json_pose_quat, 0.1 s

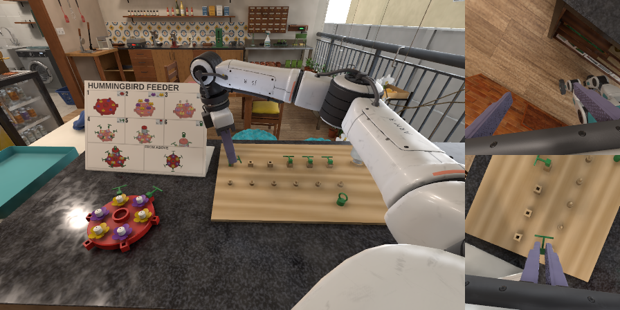R 517 -374 90, -10 -19 -98, -89 46 1, 11. L 353 408 278, 0 0 -100, 0 -100 0, 128. Base. Head -40 34. Camera 138 -57 436, 63 -53 -56, -65 -76 0
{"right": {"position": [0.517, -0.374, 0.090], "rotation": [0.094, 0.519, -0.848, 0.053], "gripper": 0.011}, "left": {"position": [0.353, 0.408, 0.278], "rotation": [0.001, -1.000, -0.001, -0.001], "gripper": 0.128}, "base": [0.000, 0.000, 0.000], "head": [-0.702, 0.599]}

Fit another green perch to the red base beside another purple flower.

{"right": {"position": [0.527, -0.332, 0.090], "rotation": [0.102, 0.347, -0.932, 0.039], "gripper": 0.000}, "left": {"position": [0.352, 0.408, 0.278], "rotation": [0.000, -1.000, -0.001, -0.001]}, "head": [-0.700, 0.599]}
